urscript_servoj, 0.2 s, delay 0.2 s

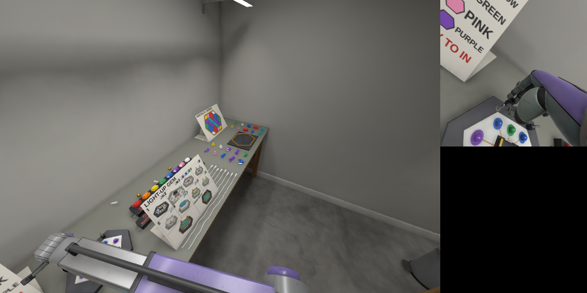R joints -64 86 225 -11 -51 19, 415 732 959, 0 0 -100, 64 76 0, 7, tips 15 37 121, 23 60 122, 6 58 122, -8 28 65, -17 31 56. Torso joints 706. Base. Camera 41 155 1703, 80 -17 -57, -21 -98 0
servoj([-1.1236, 1.5068, 0.225, -0.1987, -0.8819, 0.3295])
rq_move(236)
set_thumb([0.015, 0.037, 0.121])
set_index([0.023, 0.060, 0.122])
set_middle([0.006, 0.058, 0.122])
set_ring([-0.008, 0.028, 0.065])
set_little([-0.017, 0.031, 0.056])
set_torso([0.706])
set_base([0.000, 0.000, 0.0000])

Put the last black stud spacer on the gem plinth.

servoj([-1.1226, 1.4916, 0.227, -0.2018, -0.8659, 0.3327])
rq_move(255)
set_thumb([0.016, 0.045, 0.118])
set_index([0.022, 0.054, 0.120])
set_middle([0.006, 0.053, 0.120])
set_ring([-0.008, 0.028, 0.064])
set_little([-0.016, 0.031, 0.057])
